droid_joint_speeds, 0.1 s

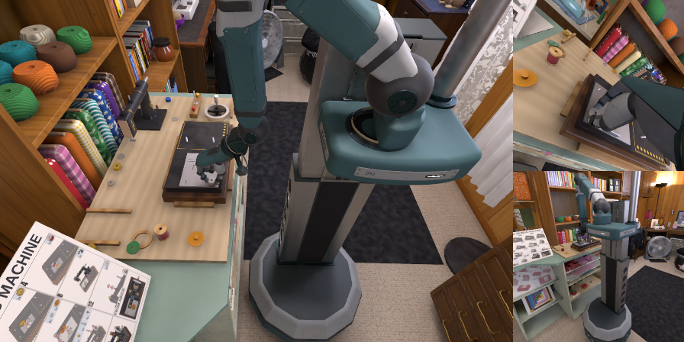R joints 99 47 139 -44 1, 22 -387 965, 0 -2 -100, -18 -98 2, 6, tips 15 33 125, 15 64 125, 7 45 69. Torso joints 837. Base. Camera 545 -262 1606, -66 1 -75, -2 100 2

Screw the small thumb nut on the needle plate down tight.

[0.00, 0.00, 0.00, 0.00, 0.00, 0.93, 0.002, -0.020, 0.010, 0.002, 0.024, 0.001, 0.000, 0.000, 0.000, 0.000, 0.000, 0.000, 0.00]
